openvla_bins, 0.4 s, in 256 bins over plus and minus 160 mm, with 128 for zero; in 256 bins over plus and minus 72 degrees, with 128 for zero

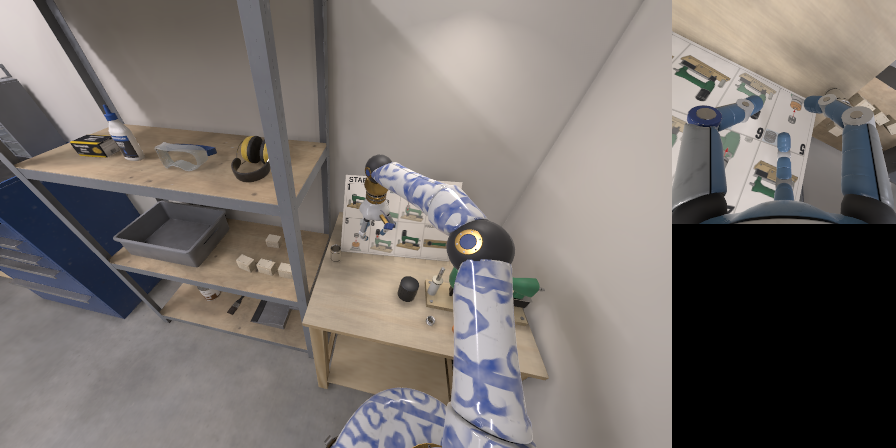R 122 23 821, 3 67 74, -98 -11 14, 53, tips 0 -35 146, 30 17 146, -30 17 146. Head 18 42. Camera 732, 0 -74 -67

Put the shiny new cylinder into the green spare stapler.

59 135 140 120 118 122 95 128 128 129 129 128 129 127 129 129 128 128
